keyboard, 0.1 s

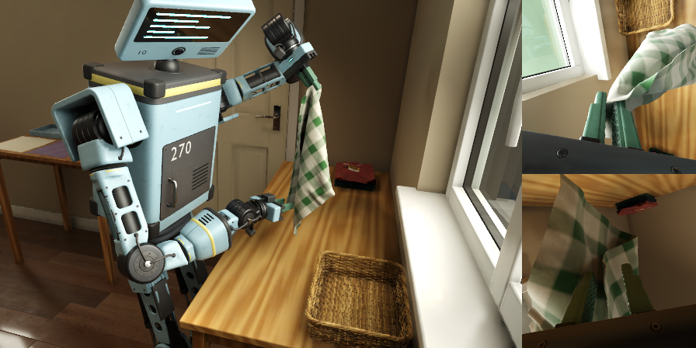R 99 548 1127, 70 16 70, -71 0 70, 31. L 168 169 1152, 58 77 -27, -56 62 55, 9. Base. Camera 1508, 1 37 93, 100 -3 0

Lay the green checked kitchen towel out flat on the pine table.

R> d4 f1 w4 x3 L> x4
